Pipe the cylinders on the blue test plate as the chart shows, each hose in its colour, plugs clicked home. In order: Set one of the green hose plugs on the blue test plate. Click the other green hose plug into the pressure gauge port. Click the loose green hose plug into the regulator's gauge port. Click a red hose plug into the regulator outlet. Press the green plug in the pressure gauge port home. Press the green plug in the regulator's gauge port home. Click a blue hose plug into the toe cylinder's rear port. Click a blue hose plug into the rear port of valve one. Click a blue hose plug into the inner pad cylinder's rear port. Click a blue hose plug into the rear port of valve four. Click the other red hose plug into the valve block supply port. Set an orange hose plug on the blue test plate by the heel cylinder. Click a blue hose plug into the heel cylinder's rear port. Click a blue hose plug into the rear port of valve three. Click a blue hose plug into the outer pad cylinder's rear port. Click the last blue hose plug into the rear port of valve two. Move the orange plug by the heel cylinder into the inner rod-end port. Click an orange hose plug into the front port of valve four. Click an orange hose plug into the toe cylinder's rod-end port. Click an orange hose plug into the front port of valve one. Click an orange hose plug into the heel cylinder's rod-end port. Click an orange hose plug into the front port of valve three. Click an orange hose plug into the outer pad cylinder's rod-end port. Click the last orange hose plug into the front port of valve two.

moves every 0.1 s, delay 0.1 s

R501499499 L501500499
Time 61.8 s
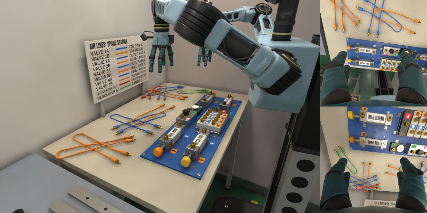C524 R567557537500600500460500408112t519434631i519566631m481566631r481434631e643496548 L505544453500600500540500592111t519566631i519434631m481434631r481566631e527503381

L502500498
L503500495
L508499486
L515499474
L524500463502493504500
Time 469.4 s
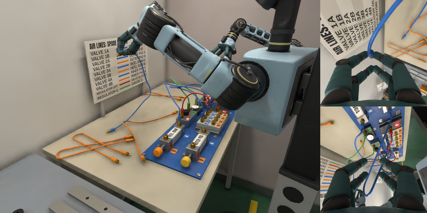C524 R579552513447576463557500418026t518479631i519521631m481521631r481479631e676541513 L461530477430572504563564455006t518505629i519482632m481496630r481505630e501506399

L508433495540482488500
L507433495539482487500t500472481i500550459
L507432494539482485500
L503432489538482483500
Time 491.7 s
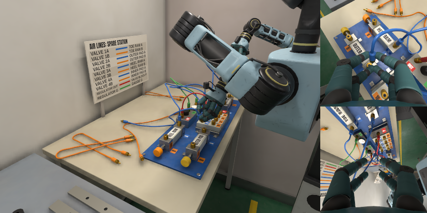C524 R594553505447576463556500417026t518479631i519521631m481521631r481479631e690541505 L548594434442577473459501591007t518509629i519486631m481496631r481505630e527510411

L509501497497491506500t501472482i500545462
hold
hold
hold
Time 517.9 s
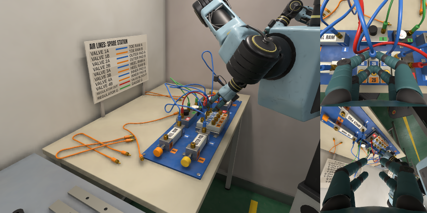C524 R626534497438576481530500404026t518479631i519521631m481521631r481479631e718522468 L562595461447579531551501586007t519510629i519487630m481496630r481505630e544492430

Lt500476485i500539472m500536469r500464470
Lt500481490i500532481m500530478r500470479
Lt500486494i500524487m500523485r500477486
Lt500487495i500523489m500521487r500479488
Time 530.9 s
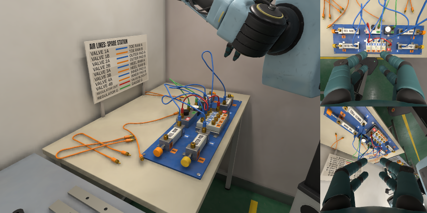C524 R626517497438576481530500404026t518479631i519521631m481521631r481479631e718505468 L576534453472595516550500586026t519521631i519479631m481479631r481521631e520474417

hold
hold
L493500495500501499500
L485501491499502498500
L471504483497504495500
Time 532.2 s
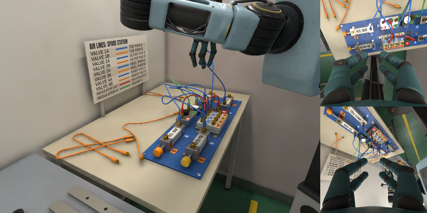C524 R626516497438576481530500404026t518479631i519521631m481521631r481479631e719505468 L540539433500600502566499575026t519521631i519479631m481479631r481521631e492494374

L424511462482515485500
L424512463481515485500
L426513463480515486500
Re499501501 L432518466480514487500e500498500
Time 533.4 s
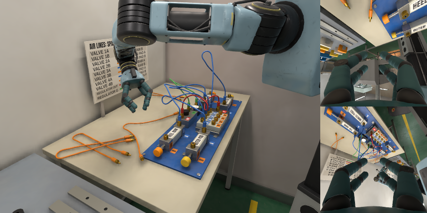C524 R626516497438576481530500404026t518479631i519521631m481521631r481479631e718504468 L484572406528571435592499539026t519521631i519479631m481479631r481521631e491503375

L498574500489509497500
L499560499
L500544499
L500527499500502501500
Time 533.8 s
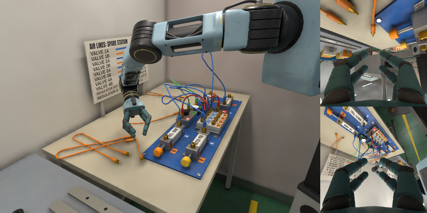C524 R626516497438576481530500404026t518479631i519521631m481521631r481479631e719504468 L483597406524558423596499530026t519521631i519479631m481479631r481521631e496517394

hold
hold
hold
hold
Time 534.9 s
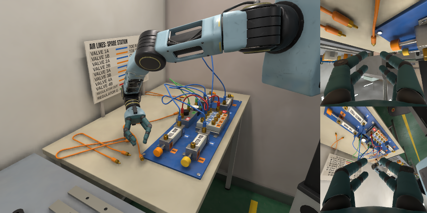C524 R626516497438576481530500404026t518479631i519521631m481521631r481479631e719504468 L483603406523559422596500528026t519521631i519479631m481479631r481521631e498522397

hold
L501502495t500499500i500502500m500501500r500499500
L502506491t500493498i500510497m500509497r500491497
L503513484t500497500i500502500m500503500r500497500
L504519479t500493498i500511497m500511497r500490497
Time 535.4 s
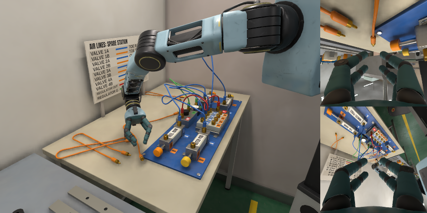C524 R626516497438576481530500404026t518479631i519521631m481521631r481479631e719504468 L483604406523559422596500528022t519520631i519481631m481480631r481520631e498522397

L504523480t500502501i500497501m500498501r500502501
L503523486
L502518492t500503501
L501512496
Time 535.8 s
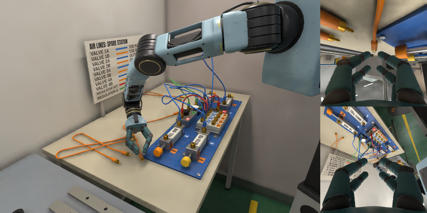C524 R626516497438576481530500404026t518479631i519521631m481521631r481479631e719504468 L484611400523558422596500528016t519517631i519485630m481484630r481516630e498525395

L497506497
L493503497
L490502496
L489501496
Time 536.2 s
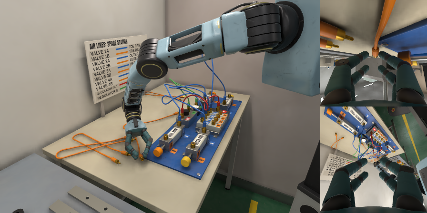C524 R626516497438576481530500404026t518479631i519521631m481521631r481479631e719504468 L483614399523558422596500528020t519518631i519482631m481482631r481518631e499527396

L492502498
L497502501
L500503504500500500500
L501503505
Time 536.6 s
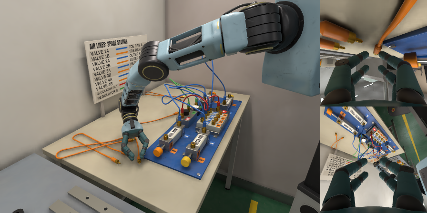C524 R626516497438576481530500404026t518479631i519521631m481521631r481479631e719504468 L480615398523559422596500528020t519518631i519482631m481482631r481518631e500529397

hold
L501501501
hold
hold
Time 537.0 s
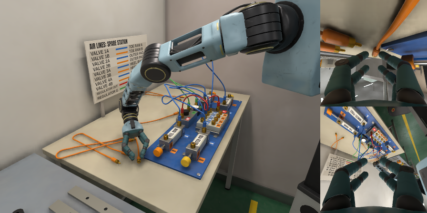C524 R626516497438576481530500404026t518479631i519521631m481521631r481479631e719504468 L481616400523558422596500528020t519518631i519482631m481482631r481518631e501531398

hold
hold
L503500500t500495500i500505500m500504500r500496500
L505501500
L505501500t500495500i500505500m500505500
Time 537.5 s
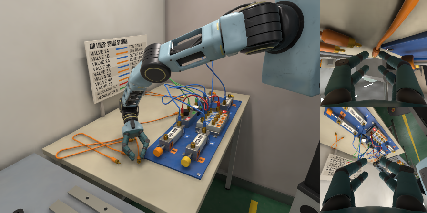C524 R626516497438576481530500404026t518479631i519521631m481521631r481479631e719504468 L481616400523558422596500528019t519518631i519482631m481482631r481518631e501531398

Lt500501500i500505500m500505500r500496500
Lt500502500i500505500m500504500r500496500
Li500501500m500505500
Li500499500m500505500r500496500
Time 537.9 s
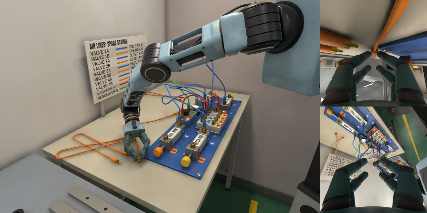C524 R626516497438576481530500404026t518479631i519521631m481521631r481479631e719504468 L482616400523558422596500528011t519515631i519488631m481488631r481513631e501531398

Lr500496501
Lm500505500r500496500
Lm500504500r500496500
Lt500498499i500502499m500501499r500499499
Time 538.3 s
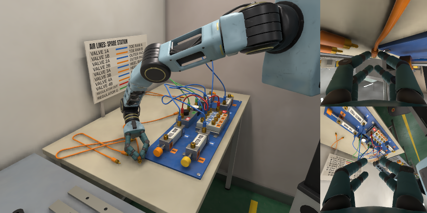C524 R626516497438576481530500404026t518479631i519521631m481521631r481479631e719504468 L482616400523558422596500528013t519516631i519487631m481493631r481509631e501531398

Lt500486494i500521490m500518490r500481490
L500495499t500495500i500505500m500502500r500496500
L501489499t500495498i500508496m500509496r500491496
L501485499t500485492i500523486m500526483r500474483
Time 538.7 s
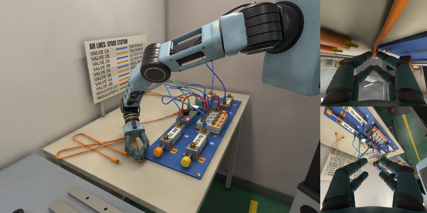C524 R626516497438576481530500404026t518479631i519521631m481521631r481479631e719504468 L482616400523558422596500528004t519512630i519492630m481495630r481506630e501531398

L501484499t500476486i500534475m500538471r500463471
L500488499t500480489i500529479m500536472r500464473
Lt500502503i500496504m500500501r500499501
Li500497504m500500501
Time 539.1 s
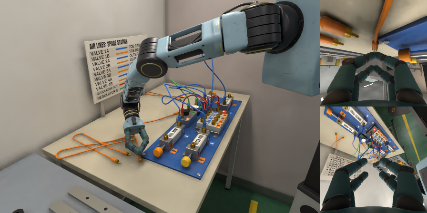C524 R626516497438576481530500404026t518479631i519521631m481521631r481479631e719504468 L482612400523559422596500528000t519507628i519498627m481496630r481505630e498526396

L501499499t500501503
Lt500497501i500501502
Lt500495500
Lt500510500i500486500m500487499r500513499
L500497499t500513499i500484499m500486499r500514499
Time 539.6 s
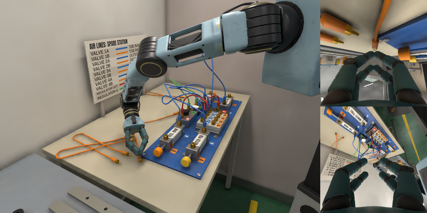C524 R626516497438576481530500404026t518479631i519521631m481521631r481479631e719504468 L482611400523558422596500528000t519508632i519494632m481493632r481507632e498526396

L500492499i500486499m500487499
L500485499
L500476498505500502500t500502500
L501467497513501504500
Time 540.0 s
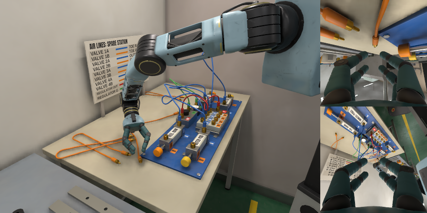C524 R626516497438576481530500404026t518479631i519521631m481521631r481479631e719504468 L482608400523559422596500528025t519521631i519480631m481480631r481520631e497524395

L502470500518501505500m500499500e483467447
L503484505519502505500
L502499508514501503500
L501509507508501502500
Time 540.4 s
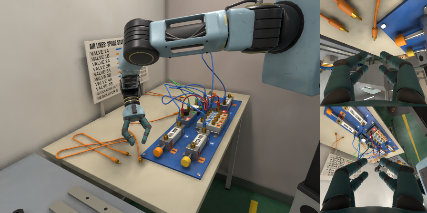C524 R626516497438576481530500405026t518479631i519521631m481521631r481479631e719504468 L482601401517573434597500526026t519521631i519479631m481479631r481521631e492514380

L501512504
hold
hold
hold
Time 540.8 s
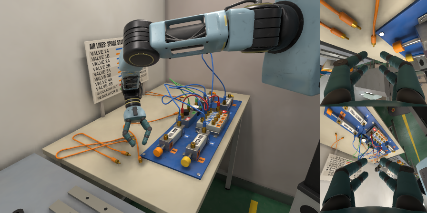C524 R626517497438576481530500404026t518479631i519521631m481521631r481479631e718504468 L482604403516576438597500526026t519521631i519479631m481479631r481521631e492515379

hold
hold
L500502498499500500500t500499500r500499500
L501505496497500499500t500493498i500510497m500510497r500489497
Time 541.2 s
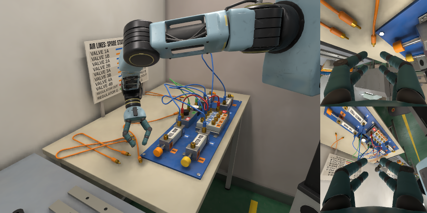C524 R626516497438576481530500404026t518479631i519521631m481521631r481479631e719504468 L482604403516577438597500526026t519521631i519479631m481479631r481521631e492515379

L502509494494500498500t500497500i500502500m500503500r500498500
L502513492490500497500t500491497i500514495m500514495r500486495
L502518491487500496500t500502501i500498501m500498501r500502501
L502522491486500496500t500502501r500503501
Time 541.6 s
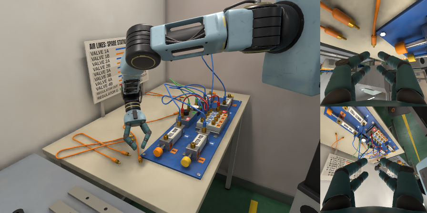C524 R626516497438576481530500404026t518479631i519521631m481521631r481479631e719504468 L482607401519571432597500526011t519515629i519487629m481487629r481513629e493517383

L502523493490500498500
L502520495495500499500
L501515497
L500509498
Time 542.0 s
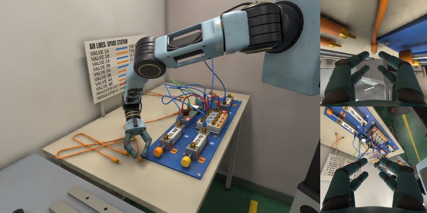C524 R626516497438576481530500404026t518479631i519521631m481521631r481479631e719504468 L483614399521562424596499526019t519518631i519482631m481482631r481517631e497526391

L498505498
L496503498
L493501497r500501500
L492501498
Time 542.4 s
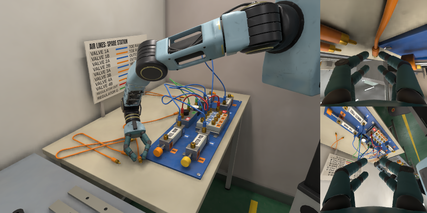C524 R626516497438576481530500404026t518479631i519521631m481521631r481479631e719504468 L482616398521562425596499526020t519518631i519482631m481482631r481518631e498528393

L495501499
L498502502
L501503504
L502503505
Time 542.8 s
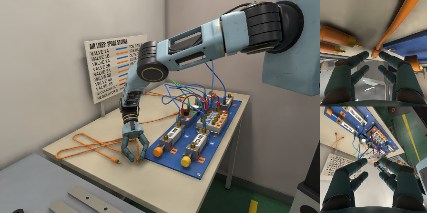C524 R626516497438576481530500404026t518479631i519521631m481521631r481479631e719504468 L480617398521562425596499526020t519518631i519482631m481482631r481518631e499529393

hold
L501501501
hold
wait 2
L502502500t500496500i500504500m500504500r500496500
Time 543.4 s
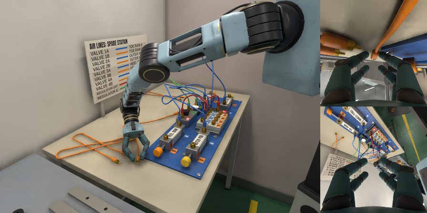C524 R626516497438576481530500404026t518479631i519521631m481521631r481479631e719504468 L481618400521562425596500526019t518518631i519482631m481482631r481519631e500530395

L503503500
Lt500496500i500504500r500496500
Lt500496500i500504500m500504500r500496500
Lt501496500i500505500m500504500r500496500
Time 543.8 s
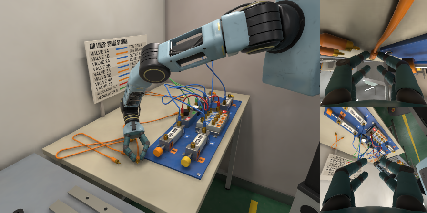C524 R626516497438576481530500404026t518479631i519521631m481521631r481479631e719504468 L481618400521562425597500526014t518514631i519484631m481485631r481515631e500530395

Lt501500500m500504500r500496500
L501503499i500501500m500504500r500496500
Lm500504500r500496500
Lm500504500r500496500
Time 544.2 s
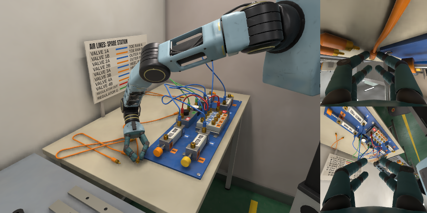C524 R626516497438576481530500404026t518479631i519521631m481521631r481479631e718504468 L481618400520562425597500526013t518513631i519484632m481489631r481511631e500530395

Lm500504500r500496500
L501500499m500504500r500496500
L501495500t500494498i500511496m500508496r500491496
L500479502t500482491i500530484m500526483r500474483
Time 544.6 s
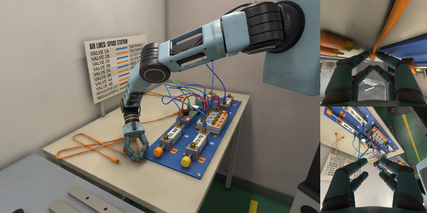C524 R626516497438576481530500404026t518479631i519521631m481521631r481479631e718504468 L481618400520563425597500526013t518513631i519484631m481493631r481507631e500530395

L498460505t500471482i500543469m500538467r500461467
L496438514t500475485i500537475m500534473r500466473
L495423524i500537474r500466473
L493414534t500474484i500541469m500536468r500463468
